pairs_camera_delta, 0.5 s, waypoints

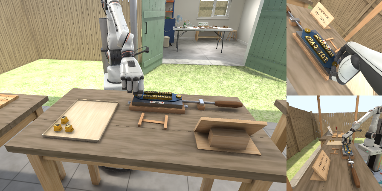R -32 -1 836, 2 89 46, 25 44 -86, 7, tips 24 46 153, 25 88 155, 9 61 101, -14 57 91, -30 56 82. Base. Camera 1294, -1 -88 -47

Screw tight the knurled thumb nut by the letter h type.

position x=+0 y=+0 z=+0 rotation rx=+0.3 ry=+16.0 rz=+9.1 grip=-7 thumb thumb_x=+4 thumb_y=+22 thumb_z=-10 index index_x=+3 index_y=-20 index_z=-10 middle middle_x=+0 middle_y=+0 middle_z=-8 ring ring_x=+0 ring_y=+1 ring_z=-8 little little_x=+0 little_y=+1 little_z=-6 | base forward=+0 left=+0 turn_left=+0.0
